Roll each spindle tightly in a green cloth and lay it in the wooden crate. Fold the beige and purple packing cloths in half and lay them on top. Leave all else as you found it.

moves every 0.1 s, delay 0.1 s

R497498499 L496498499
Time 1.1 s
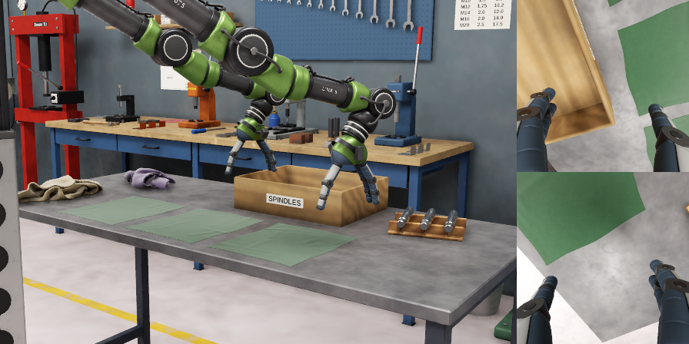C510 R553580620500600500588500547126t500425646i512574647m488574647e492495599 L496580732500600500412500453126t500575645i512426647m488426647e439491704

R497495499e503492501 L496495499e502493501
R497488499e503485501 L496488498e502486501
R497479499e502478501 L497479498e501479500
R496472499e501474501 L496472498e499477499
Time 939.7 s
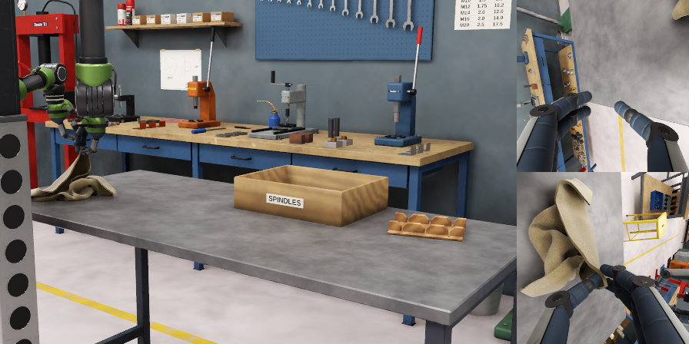C510 R357573784452577543441436549000t500492646i512504647m488506648e392525685 L344566830552574542442567453031t500525645i512476647m488476646e297523734

R520471515506514504500
R521470514506514504500
R522470513506514504500
R522470512505514505500
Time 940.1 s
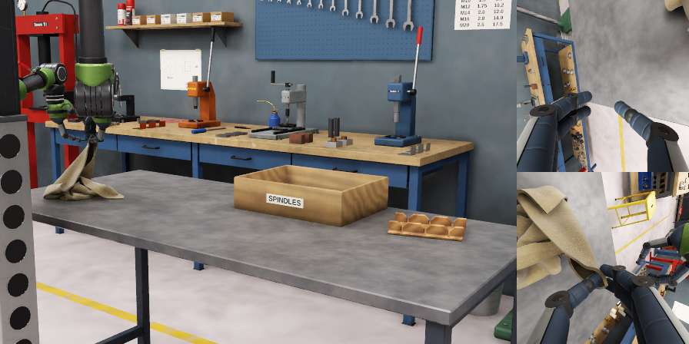C510 R364563790457571555452430553000t500492646i512504647m488506648e392525684 L344566830552574542442567453031t500525645i512476647m488476646e297523734

R522470510505514505500
R522470509506514505500
R523470508506514504500
R523470507506514504500
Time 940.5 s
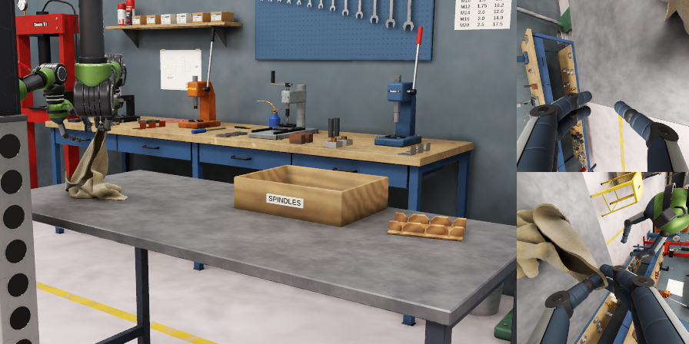C510 R371553794463565566465424555000t500493646i512504647m488506648e392525683 L344566830552574542442567453031t500525645i512476647m488476646e297523734

R524470506506514504500
R524471507506514503500
R524471509506514502500
R523472512506514501500
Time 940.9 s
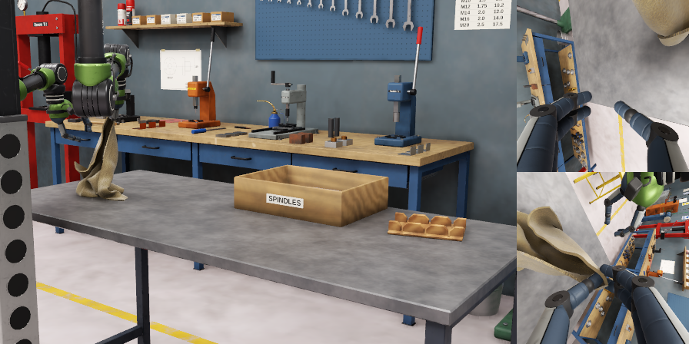C510 R378545796470560574476420555000t500493646i512504647m488506648e392525683 L344566830552574542442567453031t500525645i512476647m488476646e297523734

R522473515507514500500
R521474517507514499500
R520474519507513498500
R521474519507513497500 L499499499
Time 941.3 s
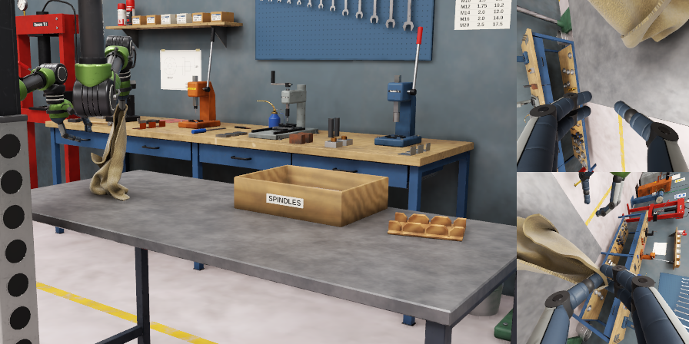C510 R387535802484554583485416552000t500493646i512504647m488505648e392525685 L344566830552574542442567453031t500525645i512476647m488476646e297523734

R521474518508513497500
R521473517508514498500
R521472515508514498500
R521471514508514498500
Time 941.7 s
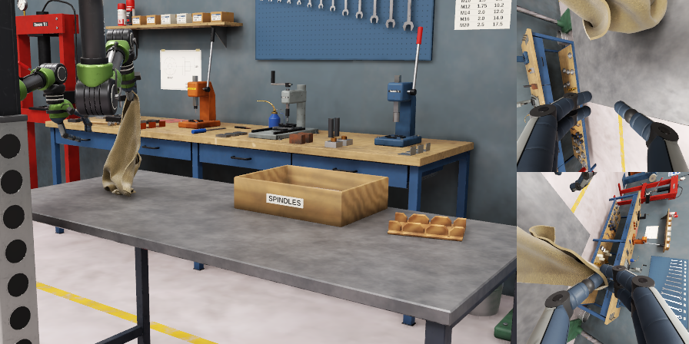C510 R394527808498547588490412547000t500493646i512504647m488505648e392525690 L344566830552574542442567453031t500525645i512476647m488476646e297523734

R521471513508513498500
R520471513509513499500
R521470512509513499500
R521470511509513499500
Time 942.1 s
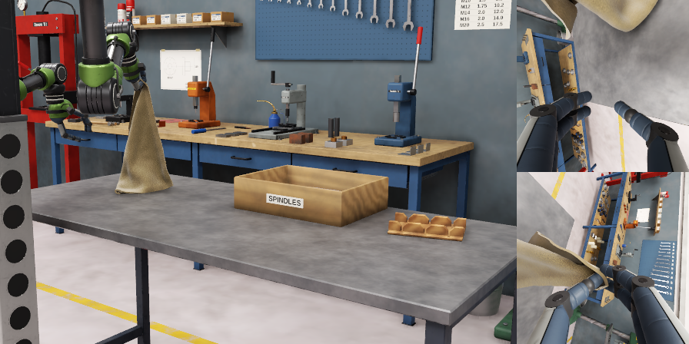C510 R401517813512539591495408540000t500493645i512504647m488505648e392524695 L344565830552574542442567453031t500525645i512476647m488476646e297523734

R521468510509513499500
R520468508509513500500
R520468507509513500500
R520468506510514500500
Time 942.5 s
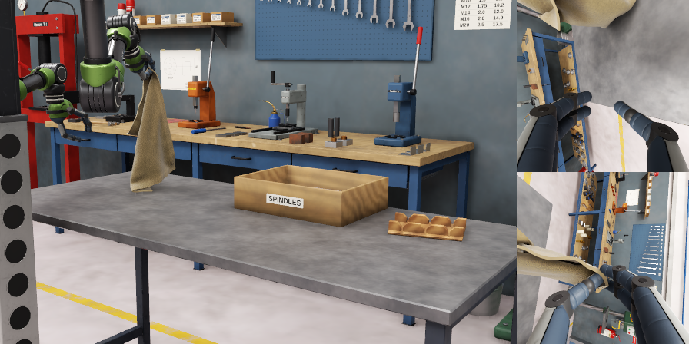C510 R409507817525530592500405531000t500493645i512504647m488505648e392523700 L344565830552574542442567453031t500525645i512476647m488476646e297523734

R520468505510514500500
R519468504510513501500
R518470502509512501500
R516473501508510501500
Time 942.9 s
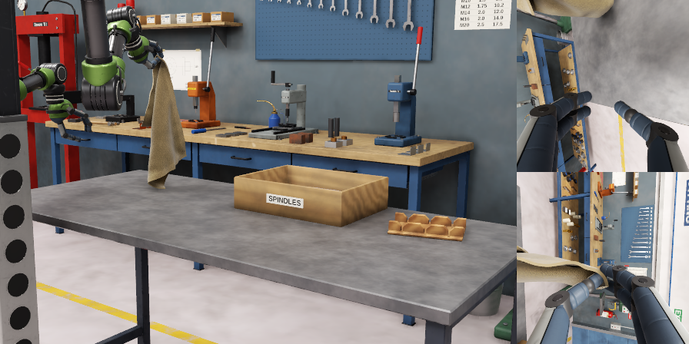C510 R415497819539520590504402520000t500493645i512504647m488505648e393523705 L344565830552574542442567453031t500525645i512476647m488476646e297523734

R513479500507508500500
R508485499505505500500
R504491499503503500500
hold
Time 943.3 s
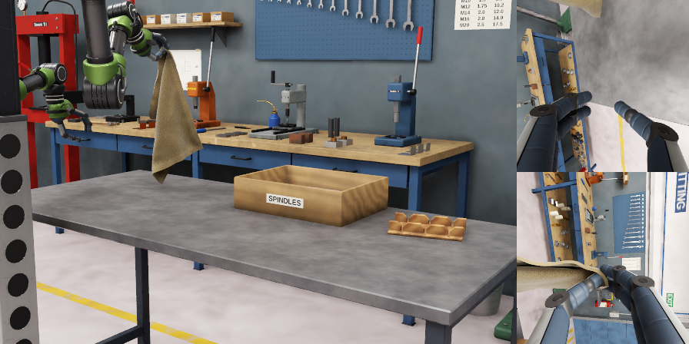C510 R420490820546514587506401513000t500493645i512504647m488505648e393522708 L344566830552574542442567453031t500525645i512476647m488476646e297523734

hold
hold
hold
hold
